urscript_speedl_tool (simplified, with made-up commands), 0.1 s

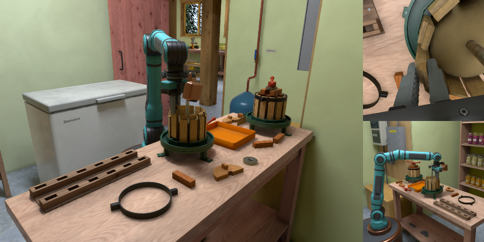R -25 287 985, -1 100 -1, 68 1 73, 13. Base. Camera 500, 0 32 95, 100 0 0

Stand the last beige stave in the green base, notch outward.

speedl(in_tool([0.001, 0.000, 0.022, 0.00, 0.00, 0.00]), a=5)
rq_move(255)
set_base([0.000, 0.000, 0.00])
